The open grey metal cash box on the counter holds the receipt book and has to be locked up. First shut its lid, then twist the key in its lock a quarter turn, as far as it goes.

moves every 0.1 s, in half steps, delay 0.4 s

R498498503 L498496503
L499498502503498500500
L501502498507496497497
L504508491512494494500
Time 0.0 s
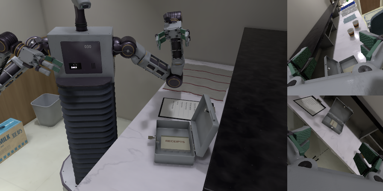C530 R410600472587548491506471405112e298647503 L535574487488527405404519518112e552653573

L509514484519492491496
L512520479524488490500
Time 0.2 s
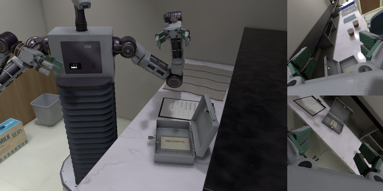C530 R410600472587548491506471405112e298647503 L535574487488528405403519518112e553653573

L515524476531484488496
L516526475532484486500
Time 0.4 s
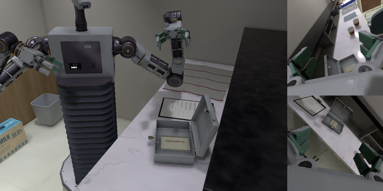C530 R410600472587548491506471405112e298647503 L536575486491532406403520516109e554651574

L517528473532484486497
L521530471532484486500
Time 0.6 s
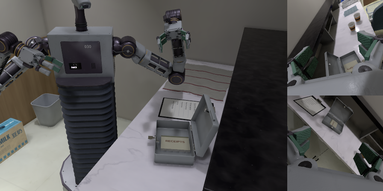C530 R410600472587548491506471405112e298647503 L537578483496540409404522514106e557646575

L522532466532484486496
L523534465532482486500
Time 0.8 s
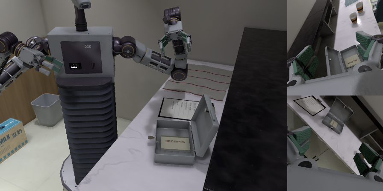C530 R410600472587548491506471405112e298647503 L539581480503551414404526512102e561638575

L524536463532482486495
L525540459534484487500
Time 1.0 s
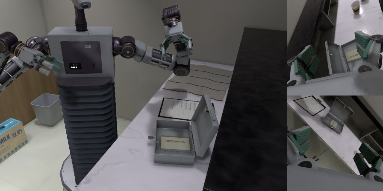C530 R410600472587548491506471405112e298647503 L541584477511560421405529509098e563630575

L527542456532484486495
L531546451532484486500
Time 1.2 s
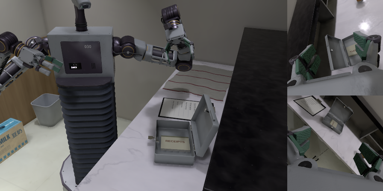C530 R410600472587548491506471405112e298647503 L544588473518569429406532507094e566622575

L533550447532484486493
L537554443532484486500
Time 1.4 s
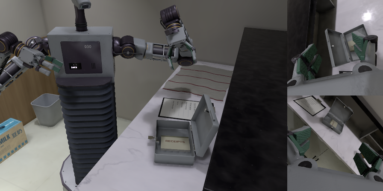C530 R410600472587548491506471405112e298647503 L547593468525576440407536506088e567613573

L537556438531484488500
L540560435529486487493e475406425
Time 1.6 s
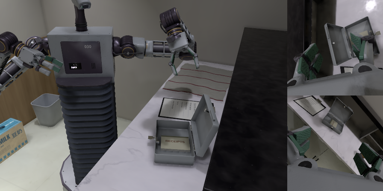C530 R410600472587548491506471405112e298647503 L551598463533581451408540505083e568603570

L540564430528486488500e467420409
L541562433525488489494
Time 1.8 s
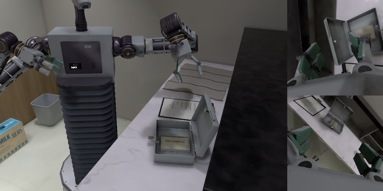C530 R410600472587548491506471405112e298647503 L555604457539584463410544504075e567592565

L537554438521490491500
L528542451515492493500
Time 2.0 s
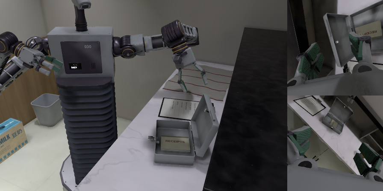C530 R410600472587548491506471405112e298647503 L559610450545586475412547505068e565582558

L518528468508496496500
L509514484504498498500
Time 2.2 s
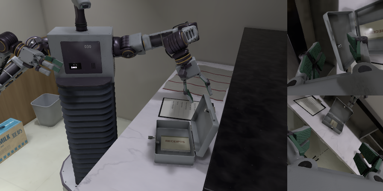C530 R410600472587548491506471405112e298647503 L564618442549586487414550505061e561575548

L502502497
hold
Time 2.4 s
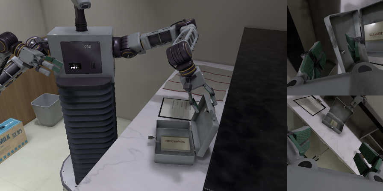C530 R410600471587548491506471405112e298647503 L567623436552585494415552506062e557571540

hold
hold
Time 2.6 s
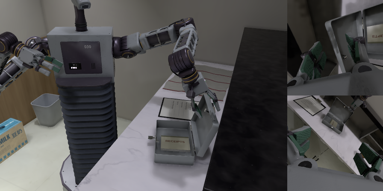C530 R410600472587548491506471405112e298647503 L569625434553585497415553506062e555570537

hold
hold
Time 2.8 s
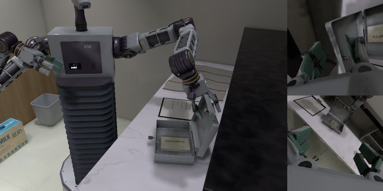C530 R410600472587548491506471405112e298647503 L569625434553585497415553506062e555570536

L496494505
L496492505
hold
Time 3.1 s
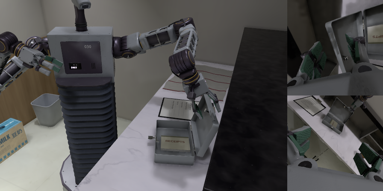C530 R410600472587548491506471405112e298647503 L569625434553585496415553506062e555570536

hold
hold
L503504502500500500495
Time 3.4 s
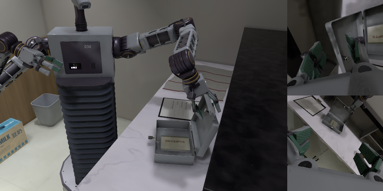C530 R410600472587548491506471405112e298647503 L568625434553585496415553506062e555570537

L509514504500500503487
L518526503501500506500
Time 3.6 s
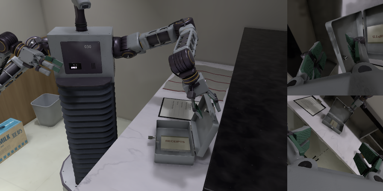C530 R410600472587548491506471405112e298647503 L568625434553585496415553506061e555570537

L523534502500500507488
L528538503500500507500
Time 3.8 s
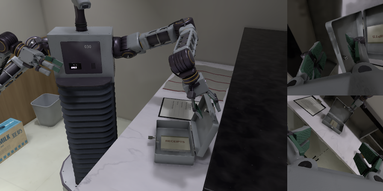C530 R410600472587548491506471405112e298647503 L569625434553585496415553506061e555570537

L528536503500500507497
L520528502500500507500
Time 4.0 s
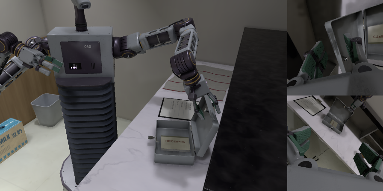C530 R410600472587548491506471405112e298647503 L571628434551586497414551506049e556572537

L513518502e503516492
L505508504
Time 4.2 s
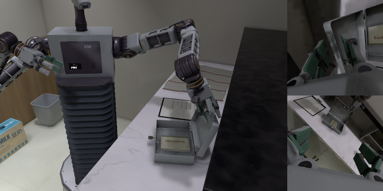C530 R410600472587548491506471405112e298647503 L574632434549587497413549506041e557573537

L500500503
L498496503500500500500
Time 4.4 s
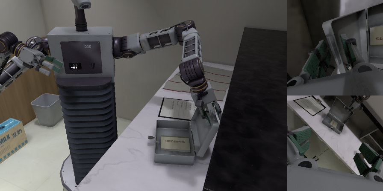C530 R410600472587548491506471405112e298647503 L577636434546589497412546506038e557575537

L498494503500498500462
hold
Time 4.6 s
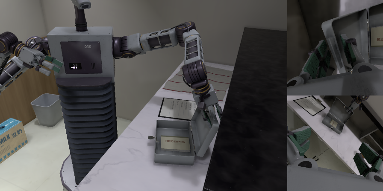C530 R410600472587548491506471405112e298647503 L578638434546589497411546506038e558576537

L497496500500500500500
L499496502
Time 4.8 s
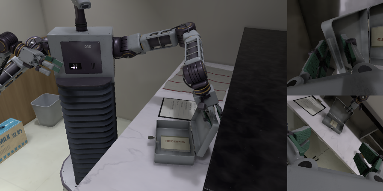C530 R410600472587548491506471405112e298647503 L578638434546589497411546506038e558576537

hold
hold
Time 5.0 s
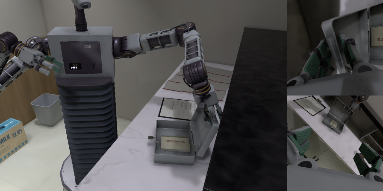C530 R410600472587548491506471405112e298647503 L577637434545589497411546506023e558576537

hold
hold
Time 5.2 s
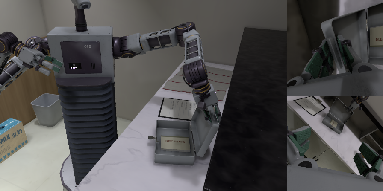C530 R410600472587548491506471405112e298647503 L577637434544590497410544506022e558576537

hold
L490496503500500493500
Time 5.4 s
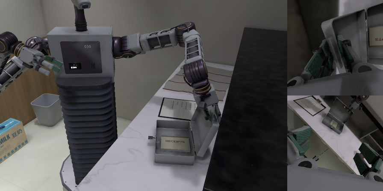C530 R410600472587548491506471405112e298647503 L577637434543590497410544506022e558576537

L480492503500500490500
L468488504498500482500
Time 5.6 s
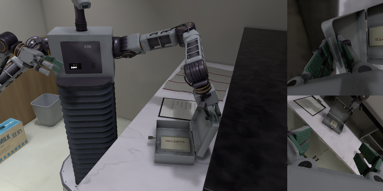C530 R410600472587548491506471405112e298647503 L577637434543590497410543506022e558576537

L462486505499500477500
L458488504499500474500
L455490504498500472500
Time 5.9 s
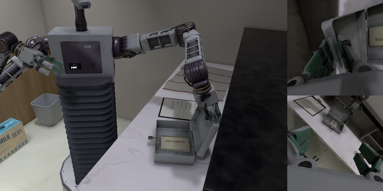C530 R410600472587548491506471405112e298647503 L576637434545589497411545506022e558576537

L452492505498500472500
L452496505499500474510
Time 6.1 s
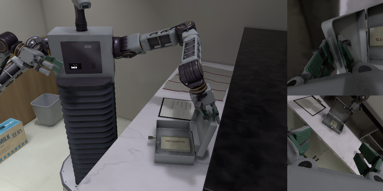C530 R410600472587548491506471405112e298647503 L573636435552585496415552505022e557574537

L445500505501500481505e476488465
L436502506501500488507
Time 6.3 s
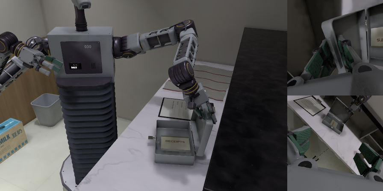C530 R410600472587548491506471405112e298647503 L569635435561579496421561505022e555572535

L424512507
L415522508500500500514
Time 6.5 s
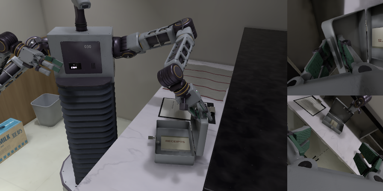C530 R410600472587548491506471405112e298647503 L564634435569572495428569504022e553569532

L410532509499500504500
L411540510501500508514e476506458
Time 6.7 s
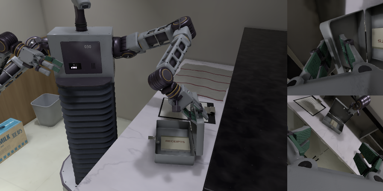C530 R410600472587548491506471405112e298648503 L559634435574567495433574505027e551568529

L418550507502500511500e480516459
L428560507501500516517
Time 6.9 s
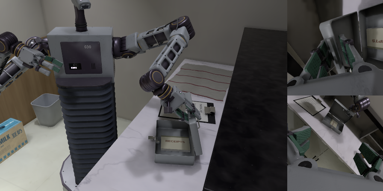C530 R410600472587548491506471405112e298647503 L550636436574567495434575504036e548567526

L441570507501500516500
L456570506501500513505
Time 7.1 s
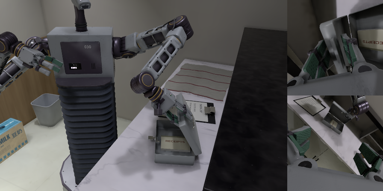C530 R410600472587548491506471405112e298647503 L541641437573568495432574504044e545567522

L468560504500500510500
L476546502
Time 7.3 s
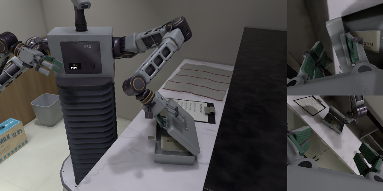C530 R410600472587548491506471405112e298647503 L533646437571571495429571505058e544569518

L483530503e491518481
L485520504
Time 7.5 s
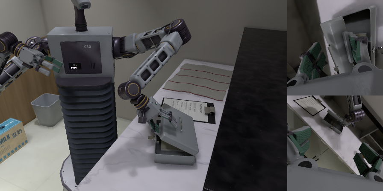C530 R410600472587548491506471405112e298647503 L527654438567574496426567505069e542571515

L488512503
L489508505
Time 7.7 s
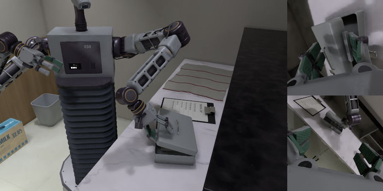C530 R410600472587548491506471405112e298647503 L524661438565576496424565505069e541573513

L488506503
L485504504
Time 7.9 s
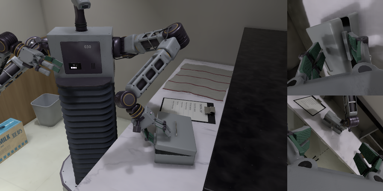C530 R410600472587548491506471405112e298647503 L522664438564576496424565505069e541574512

hold
hold
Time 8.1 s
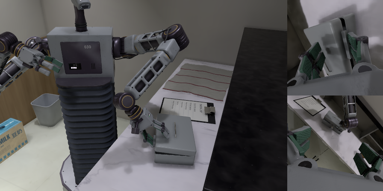C530 R410600472587548491506471405112e298647503 L521666438564576496424564505069e540575511

hold
L499498502
